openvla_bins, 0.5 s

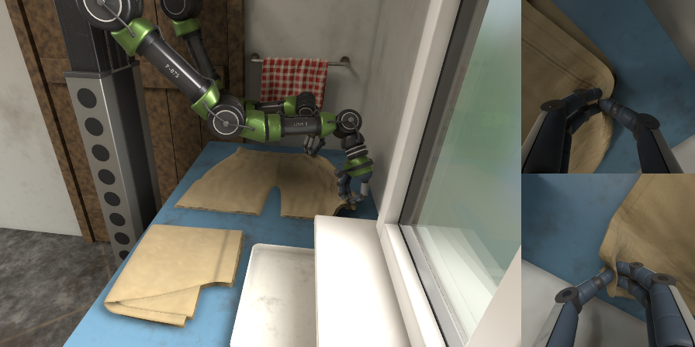R 282 83 966, -1 87 49, -53 -42 74, 0, tips 0 0 143, 12 17 145, -12 15 146. L 230 -88 1337, -1 85 53, 86 -26 44, 0, tips 0 -3 141, 12 -16 145, -12 -14 146. Base. Camera 597, 2 -88 -48

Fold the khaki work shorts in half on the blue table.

108 94 114 127 109 114 0 128 128 128 128 128 128 128 128 128 120 115 121 140 134 130 0 128 128 128 128 128 128 128 128 128 128 128 128
